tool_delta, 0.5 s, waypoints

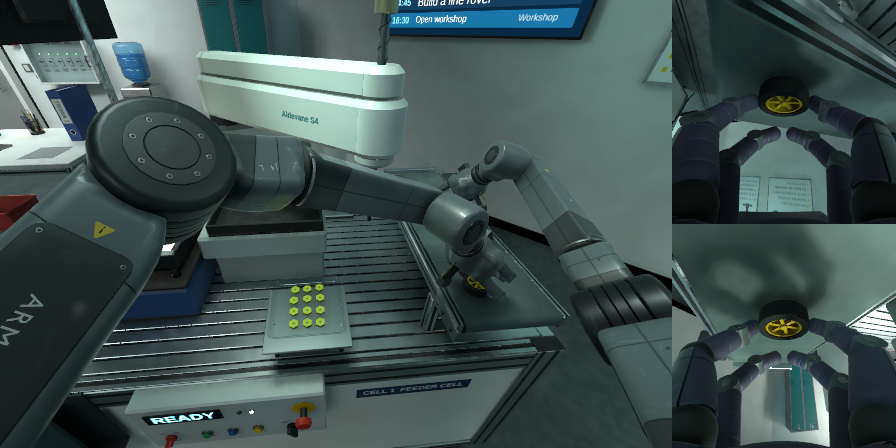R 359 478 813, -22 79 58, -93 0 -35, 58, tips 22 -38 176, 22 39 176, -22 13 169, -22 -13 170. L 347 480 470, 54 79 30, -49 0 87, 58, tips 22 38 176, 22 -39 176, -22 -13 169, -22 13 169. Camera 526, 0 58 82, 100 0 0

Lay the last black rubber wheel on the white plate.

R485500466500500500486t500519495i500473493m500499501r500501501 L485500465500500500485t500481495i500528493m500501500r500499500
